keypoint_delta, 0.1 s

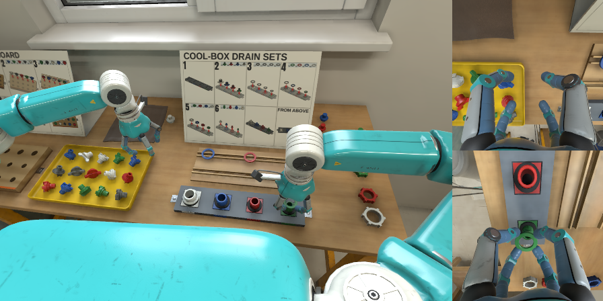R 123 565 279, 2 100 0, 81 -2 58, 32, tips 0 -25 123, 22 0 122, 0 20 122, -23 0 123. L -292 545 474, 0 100 0, 80 0 60, 61, tips 0 37 123, 37 0 123, 0 -38 123, -37 0 123. Base. Camera 630, -6 78 63, 100 8 0

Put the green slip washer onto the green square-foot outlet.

R503512502511499510487500492t500502499i495500499m500497499r505500498 L500500500503500503496500497t500500500i500500500m500501500r500500500 B500500500
